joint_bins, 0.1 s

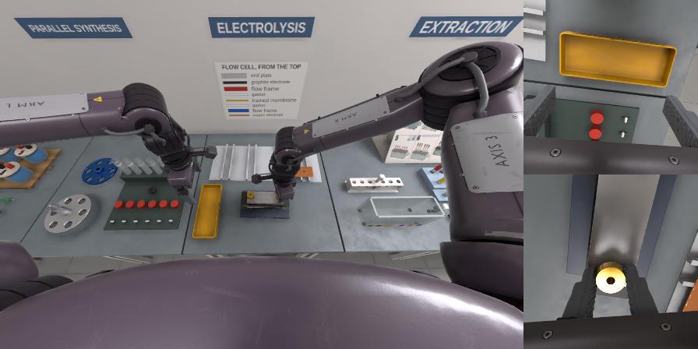R joints 102 15 -130 104 -52 3 72, 415 -66 941, 0 0 -100, 97 23 0, 28. L joints 110 53 -116 122 -76 5 70, 400 216 1056, 0 0 -100, -100 -6 0, 110. Torso joints 849. Base. Head 0 57. Camera 125 2 1546, 54 0 -84, 0 -100 0

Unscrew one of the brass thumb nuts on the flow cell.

129 128 128 128 128 128 86 0 128 128 128 128 128 128 128 255 128 128 128 128 128 128
